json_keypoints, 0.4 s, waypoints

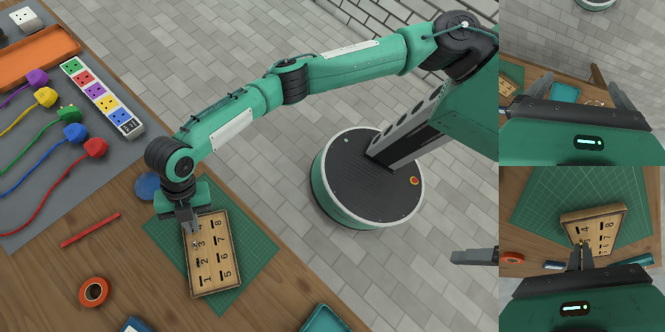R 779 -519 68, 35 37 -86, -72 69 0, 5. L 577 -32 273, 0 0 -100, 0 100 0, 110. Camera 786 -412 660, -34 -13 -93, -55 83 9
{"right": {"points": [737.0, -562.9, 171.2, 787.9, -527.4, 67.8, 770.1, -510.4, 67.8]}, "left": {"points": [577.0, -31.8, 393.3, 576.8, 33.4, 273.5, 576.8, -96.6, 273.2]}}

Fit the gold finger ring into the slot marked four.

{"right": {"points": [733.9, -572.2, 164.2, 783.0, -535.3, 60.6, 768.6, -521.4, 60.6]}, "left": {"points": [577.3, -31.8, 393.1, 577.1, 33.3, 273.1, 577.1, -96.7, 273.0]}}
